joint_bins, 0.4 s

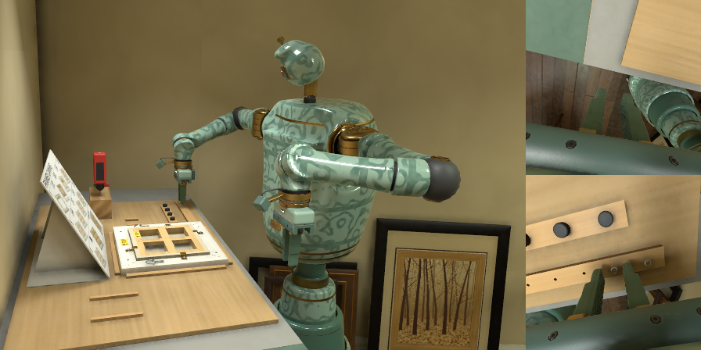R joints 98 107 -114 121 -127 86 1, 263 -500 931, 0 0 -100, -18 -98 0, 26. L joints 81 84 -73 123 -127 113 -8, 358 391 1045, 0 0 -100, -16 -99 0, 21. Torso joints 368. Base. Camera 925 1208 1450, -50 -84 -22, -86 50 5

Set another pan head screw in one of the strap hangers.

127 126 123 125 129 120 131 60 128 128 128 128 128 128 128 48 128 128 128 128
